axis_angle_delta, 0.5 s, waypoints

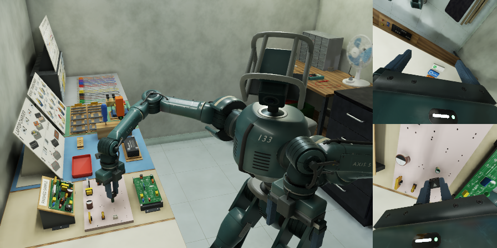R 510 -336 59, 1 -1 -100, -93 -37 -1, 23. L 350 366 317, 0 0 -100, 0 100 0, 110. Base. Camera 869 710 865, -51 -75 -43, -83 56 0

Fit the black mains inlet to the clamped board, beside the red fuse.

right position: -6.0 3.2 1.0; rotation: 0.00 0.00 1.00 55.9; gripper: 1.4
left position: 0.0 0.0 0.0
base: 0.0 0.0 0.0
